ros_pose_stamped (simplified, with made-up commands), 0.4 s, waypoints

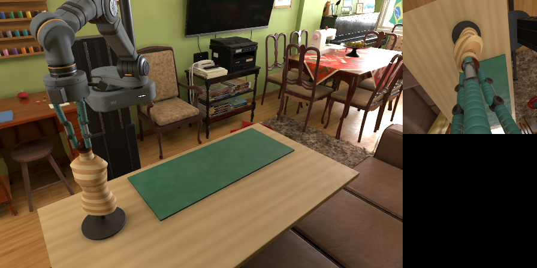R 493 -226 1137, 3 0 -100, -90 -44 -2, 27. Base. Camera 1221 -324 1526, -71 51 -49, 58 81 -1
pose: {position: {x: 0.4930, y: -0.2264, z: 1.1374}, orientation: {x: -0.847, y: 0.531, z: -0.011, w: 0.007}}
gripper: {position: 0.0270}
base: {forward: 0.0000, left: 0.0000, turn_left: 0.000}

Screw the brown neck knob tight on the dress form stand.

pose: {position: {x: 0.4916, y: -0.2267, z: 1.1373}, orientation: {x: -0.549, y: 0.836, z: -0.006, w: 0.012}}
gripper: {position: 0.0215}
